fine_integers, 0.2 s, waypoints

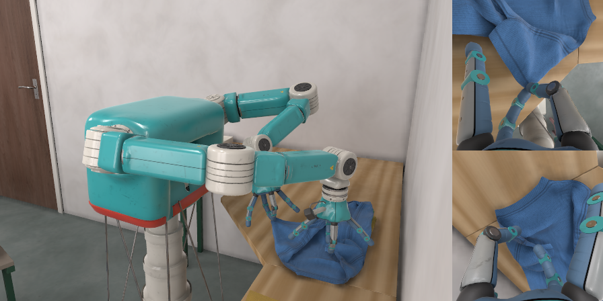R 537 -41 79, 0 -1 -100, -29 96 -1, 30, tips 0 -22 123, 96 0 108, 0 22 123, -96 0 108. L 351 58 68, 31 -16 -94, 62 -71 32, 0, tips 0 7 121, 83 0 119, 0 -3 118, -75 0 122. Base. Camera 661 -901 564, -42 87 -28, 90 43 0
53706,-4112,7931,-4685,31062,-114,3049,0,-2153,12316,9641,0,10820,0,2236,12283,-9647,0,10821,35070,5827,6803,26679,10336,3396,0,0,703,12072,8286,0,11892,0,-274,11819,-7513,0,12170,0,0,0

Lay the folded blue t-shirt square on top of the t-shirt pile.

53575,-3203,7676,-4684,31062,-116,3008,0,-2146,12318,9582,0,10795,0,2249,12279,-9667,0,10790,35075,5829,6808,26677,10338,3396,0,0,-1394,10464,8508,0,11757,0,2190,9598,-7591,0,12168,20,-4,3
